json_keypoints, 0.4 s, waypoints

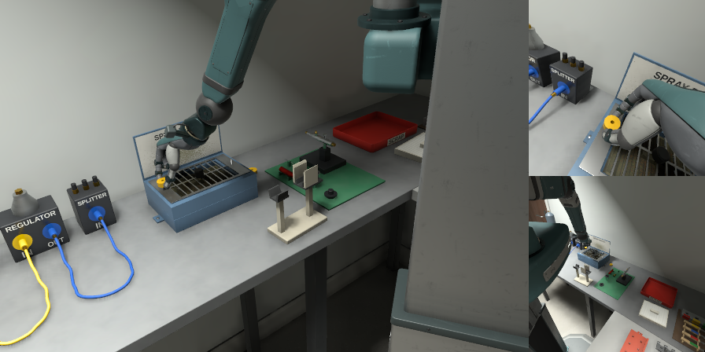R 76 678 97, -33 21 -92, 52 85 1, 11, tips 15 28 124, 15 65 125, 7 44 67. Camera -653 119 590, 80 33 -49, 35 -93 -7
{"arm": {"points": [115.8, 652.8, 207.5, 67.5, 664.8, 97.2, 83.9, 691.5, 97.4], "thumb": [15.2, 28.1, 123.8], "index": [15.2, 65.0, 125.2], "middle": [6.9, 43.7, 66.5]}}

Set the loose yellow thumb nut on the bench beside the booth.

{"arm": {"points": [116.1, 653.0, 212.7, 70.3, 669.8, 102.6, 80.8, 686.9, 102.7], "thumb": [16.1, 36.5, 121.9], "index": [16.2, 57.1, 123.2], "middle": [6.9, 43.7, 63.9]}}
